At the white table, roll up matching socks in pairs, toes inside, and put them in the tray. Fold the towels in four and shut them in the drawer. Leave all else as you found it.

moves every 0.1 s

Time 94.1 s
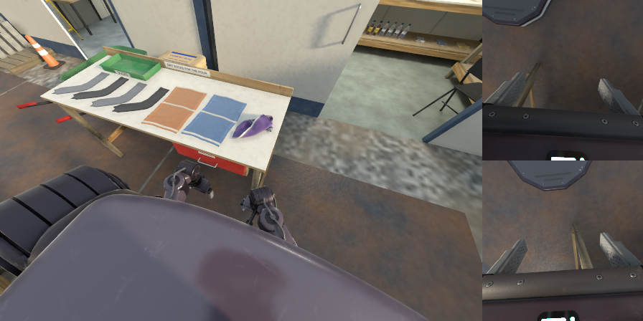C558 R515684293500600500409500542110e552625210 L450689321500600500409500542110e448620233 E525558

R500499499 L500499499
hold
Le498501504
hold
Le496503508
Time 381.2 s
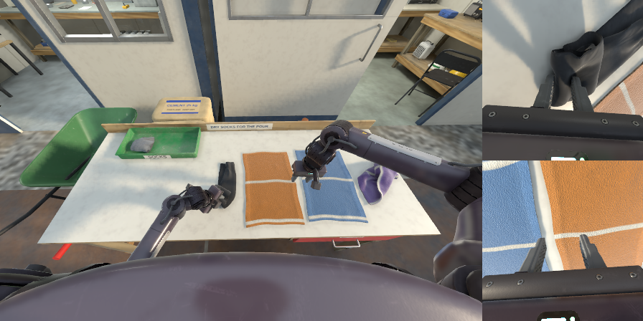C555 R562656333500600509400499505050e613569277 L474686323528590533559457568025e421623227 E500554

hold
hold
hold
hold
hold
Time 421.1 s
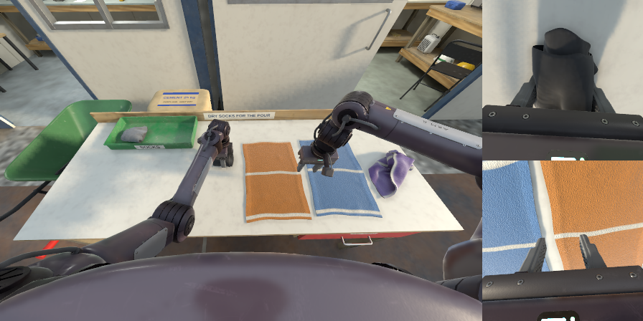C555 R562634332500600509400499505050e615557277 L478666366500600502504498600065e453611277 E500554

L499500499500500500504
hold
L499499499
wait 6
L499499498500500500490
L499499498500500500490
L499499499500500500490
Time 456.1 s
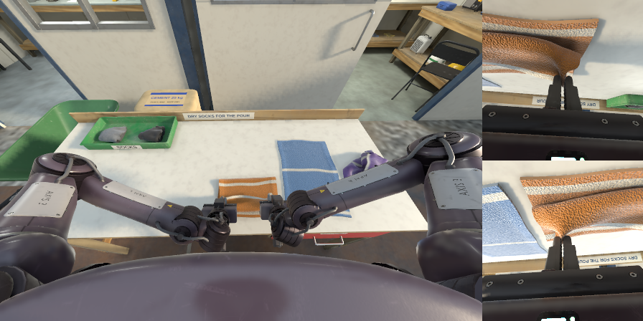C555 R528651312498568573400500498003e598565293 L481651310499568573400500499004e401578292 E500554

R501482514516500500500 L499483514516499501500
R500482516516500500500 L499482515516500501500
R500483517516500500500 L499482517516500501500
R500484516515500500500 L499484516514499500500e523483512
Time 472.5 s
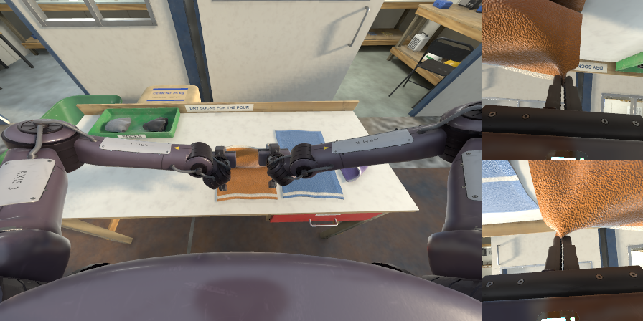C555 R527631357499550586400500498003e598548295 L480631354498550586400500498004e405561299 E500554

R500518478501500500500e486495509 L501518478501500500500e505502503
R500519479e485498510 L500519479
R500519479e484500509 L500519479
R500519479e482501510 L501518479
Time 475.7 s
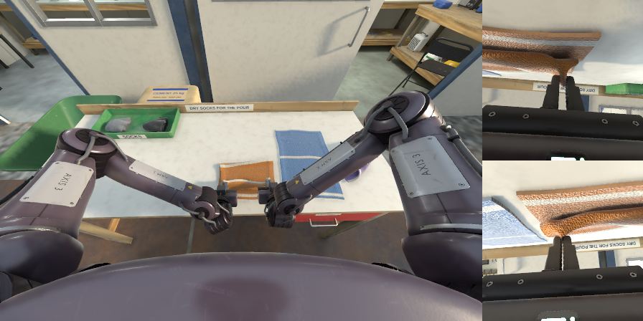C555 R528655331499556583400500499008e575552306 L480655328498556583400500498016e414570302 E500554

hold
L500500499
hold
hold
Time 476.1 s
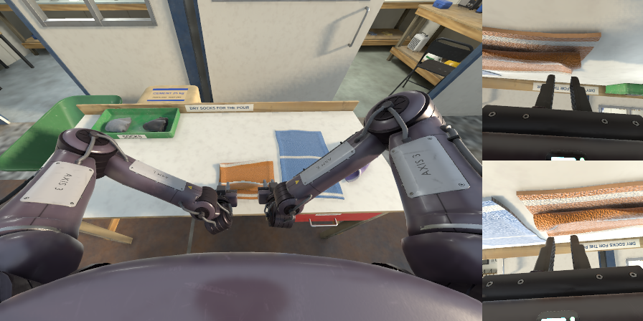C555 R528655331499556583400500498023e575552306 L480655328498556583400499498022e415570302 E500554

hold
hold
R500499496 L500498496499500500500
R501498492499500500500 L500498493498500500500
R501497488497499500500e511498497 L500497489498500499500
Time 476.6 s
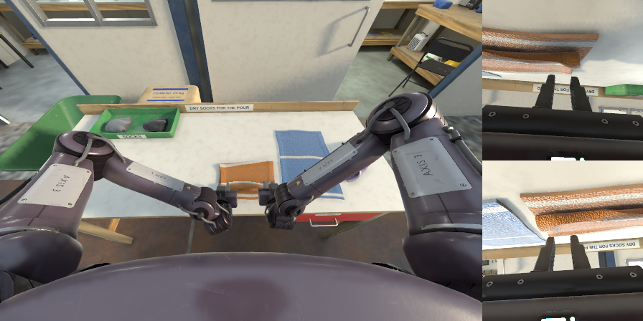C555 R528655328499557582400500498023e576553306 L480655326498557582400500498022e413571301 E500554

R500496486497499500500e517499495 L500496486497500499500
R500494485496500500500e521503492 L501494485496500500500
R500492486495500500500e525503490 L501492486495500500500
R500490488495500500500 L500490488494500500500
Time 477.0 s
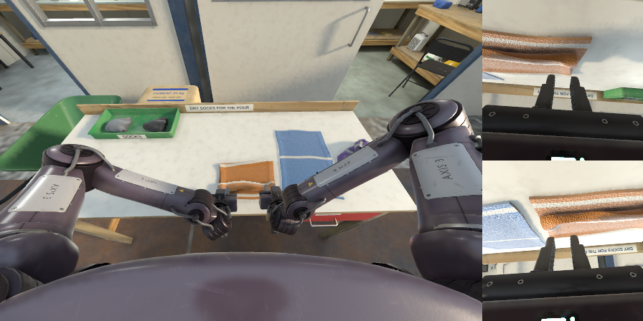C555 R528652323498562578400500498023e586554302 L481652320499563578400500498022e406575296 E500554

R500488490494500500500 L500488490494500500500
R499487491494500500500 L500487491494500500500
R500487492494500500500 L501487492495500499500
R500490493495500500500 L500489494496500499500
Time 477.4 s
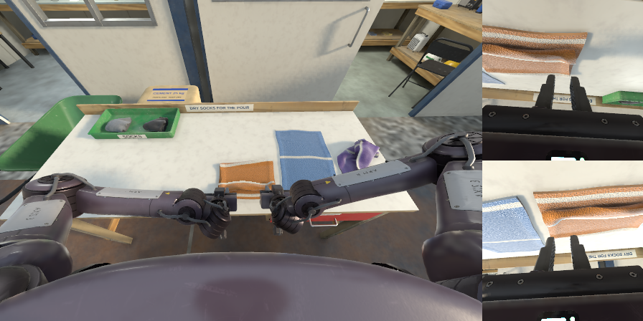C555 R528647319498570572400500498023e602562291 L481647317499570572400500498022e397586283 E500554

R501493496 L500492496497500500500
R500495498499500500500
hold
hold
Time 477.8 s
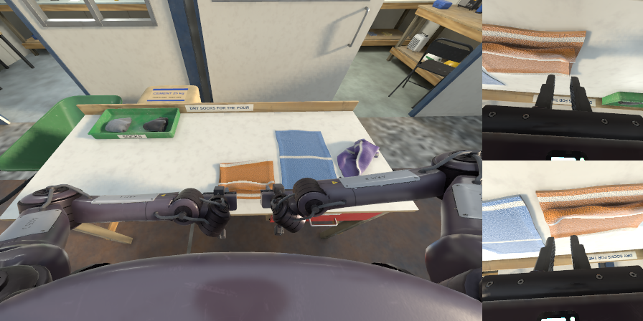C555 R528645319498571570400500498023e607568285 L481645317499571570400500498022e394590278 E500554

hold
hold
hold
Le499496502
R499500499500500500523 L500499499500500500523
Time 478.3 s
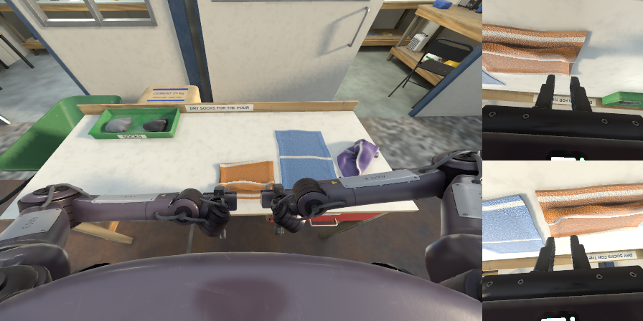C555 R528645319498571571400500498023e607568285 L481645317499571570400500498022e394589279 E500554

R495500502498499500500 L504499502497500500500
R496500505494500500500 L504500506494500499500
R500501507492500499500 L503501508492501500500
R502501509491500499500 L502500510491501500500
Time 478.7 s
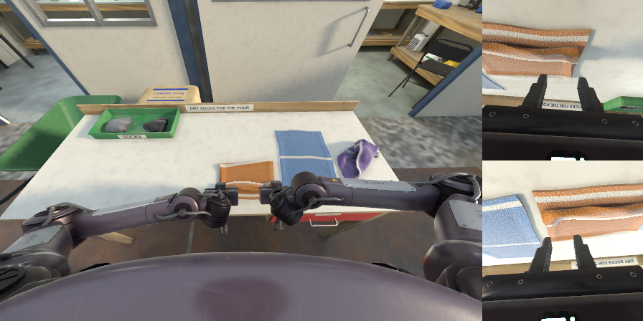C555 R527646321499576565400500498040e608580278 L482645319499577564400500499045e395601267 E500554

R499499511490500500500 L502500512491500500500e526543452
R499501512488501499500 L501501515489499500500e542542457
R498502514486501499500e480498522 L502501518487499500500e563541462
R498503515484500499500e485483527 L501504519485500500500e574533474
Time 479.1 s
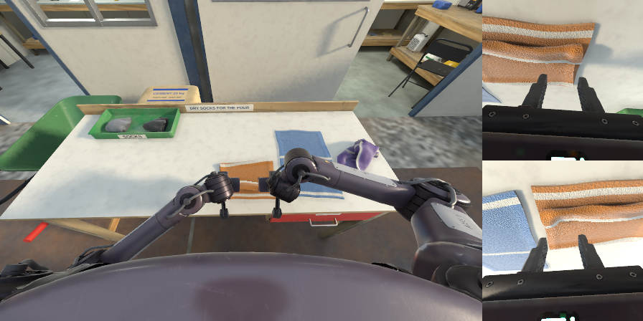C555 R527647327499587550400500498046e601586281 L483646326499587549400500498045e415620246 E500554

R499504517483500499500e486479526 L501505520484500500500e571520491
R499506519483500499500e485481523 L501507520484500500500e563509507
R499508519484500500500e484483520 L500507520484500500500
R499508519484500500500e482485519 L499507520484500500500
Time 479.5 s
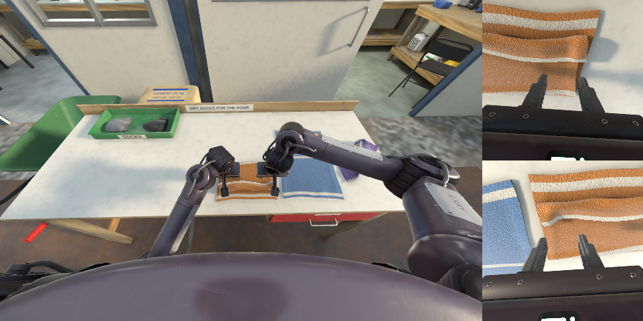C555 R527650335500597526400500498046e594578291 L483650335500597526400500498045e443625246 E500554

R499507519484500500500e477486520 L500507519485500500500
R498509515487500500500e478486518 L500508515487500500500
R499511509491500500500e483489513 L500511509491500500500
R499513504495500500500e488493508 L500514504495499500500
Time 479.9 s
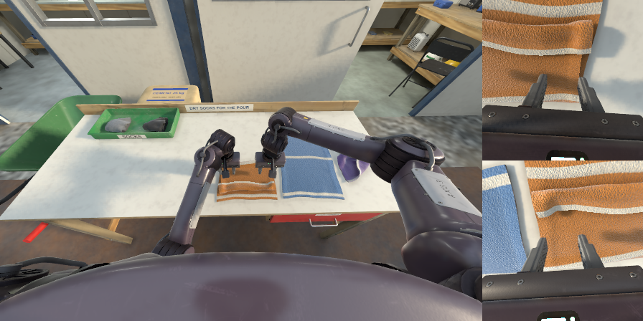C555 R526655341500600506400500498046e586572298 L483654341500600506400500499045e454622256 E500554

R500515500498500500500e491495506 L499515500498499500500
R500516498499500500500e492496505 L499515498499500500500
R500515498499500500500e492496505 L500515497
R500511494499500500500e495498503 L500511495499500500500
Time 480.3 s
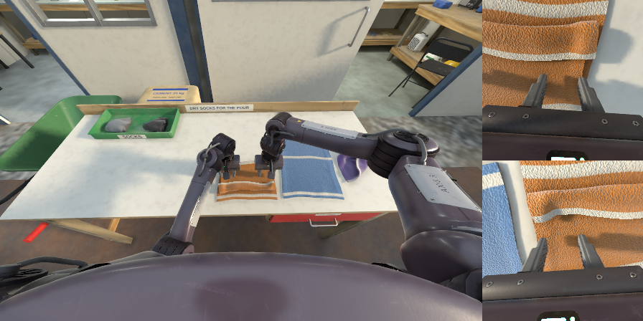C555 R526662342500600503400500498046e584570300 L483661341500600503400500498045e453622257 E500554

R500505489499500500500 L499506490
R500501485499500500500 L500501485499500499500
R500500483 L500500483
R500499483 L500499483
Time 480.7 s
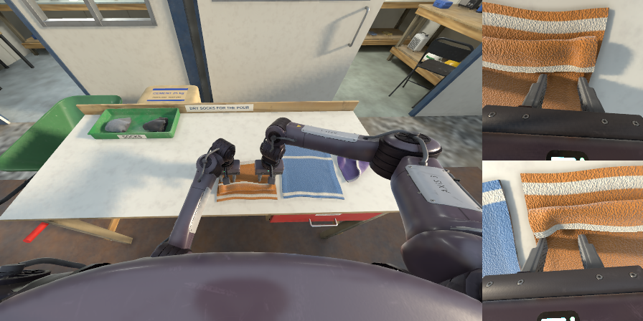C555 R526663336500600501400500498046e585570299 L484663336500600501400500498045e453623252 E500554

R500499484499500500500 L500499484e495503490
R499499484 L500499484499500500500e495503491
R500498483 L500498484e497503491
R500498483 L499498484e498502490
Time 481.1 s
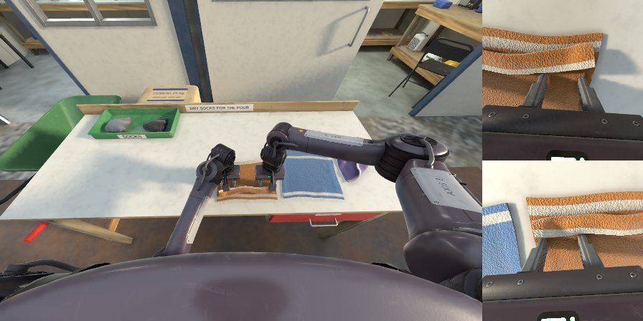C555 R527663329500600500400500498046e589571298 L484663329500600500400500498045e451624246 E500554

R500498484 L500498484e498501489
R500498484501500500500 L500498484501500500500e497502489
R500498484 L500499484e496502488
R500499484501500500500 L500499484501500500500e495501488
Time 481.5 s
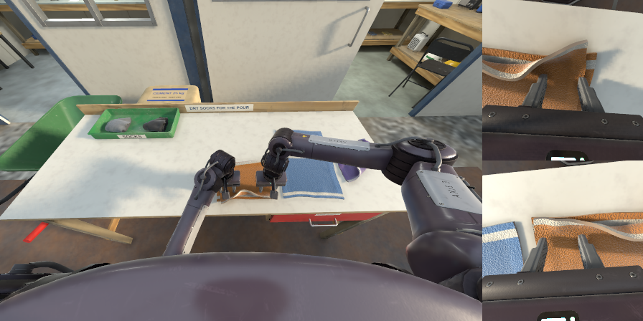C555 R527662323500600501400500498046e591571296 L484662323500600501400500498045e449625240 E500554

R500499485502500500500 L500499484502500500500e494501488
R500497485502500500500 L499497485502500500500
R499494486502500500500 L500494486502500500500
R499488489504500500500e505493499 L500488488504500500500
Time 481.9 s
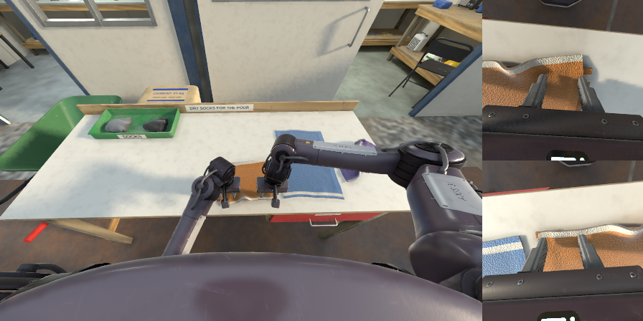C555 R527661317500600504400500498046e594571294 L484661317500600504400500498045e446626235 E500554

R500480491506500500500e505482502 L499481491506500500500
R500478493506500500500e503476504 L499478494506500500500
R499481496505500500500e501479504 L499481496505500500500
R499487497504500500500e499485503 L500488497504500500500
